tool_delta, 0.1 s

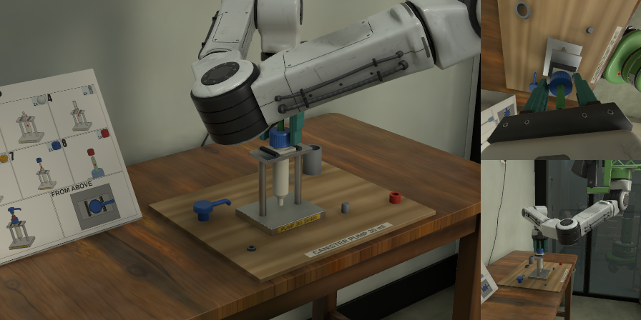R 65 490 1349, 0 100 0, 87 0 -50, 51. Base. Camera 663, -1 37 93, 100 1 0

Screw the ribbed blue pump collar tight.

R500500500500500500478 B500500500
